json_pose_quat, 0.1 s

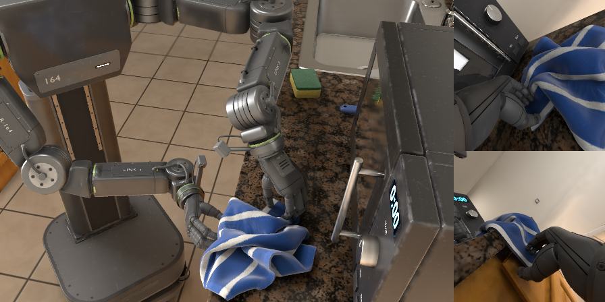R 570 109 836, 89 44 -14, 46 -86 24, 34, tips 12 16 104, 18 63 105, 3 62 105, -10 63 102, -23 65 92. L 634 185 925, 1 0 -100, -99 -16 -1, 26, tips 13 -20 104, 18 -58 105, 3 -59 105, -10 -59 102, -23 -61 92. Camera 1014 -197 1545, -61 42 -67, 55 83 2
{"right": {"position": [0.570, 0.109, 0.836], "rotation": [0.070, -0.708, -0.259, -0.653], "gripper": 0.034, "thumb": [0.012, 0.016, 0.104], "index": [0.018, 0.063, 0.105], "middle": [0.003, 0.062, 0.105], "ring": [-0.010, 0.063, 0.102], "little": [-0.023, 0.065, 0.092]}, "left": {"position": [0.634, 0.185, 0.925], "rotation": [0.003, -0.761, 0.648, -0.004], "gripper": 0.026, "thumb": [0.013, -0.020, 0.104], "index": [0.018, -0.058, 0.105], "middle": [0.003, -0.059, 0.105], "ring": [-0.010, -0.059, 0.102], "little": [-0.023, -0.061, 0.092]}}

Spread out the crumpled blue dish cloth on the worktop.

{"right": {"position": [0.572, 0.109, 0.835], "gripper": 0.028, "thumb": [0.012, 0.020, 0.104], "index": [0.018, 0.059, 0.105], "middle": [0.003, 0.058, 0.105], "ring": [-0.010, 0.059, 0.102], "little": [-0.023, 0.062, 0.092]}, "left": {"position": [0.633, 0.185, 0.919], "rotation": [0.000, -0.761, 0.649, 0.001], "gripper": 0.022, "thumb": [0.013, -0.023, 0.105], "index": [0.018, -0.056, 0.106], "middle": [0.003, -0.056, 0.105], "ring": [-0.010, -0.055, 0.102], "little": [-0.023, -0.057, 0.092]}}
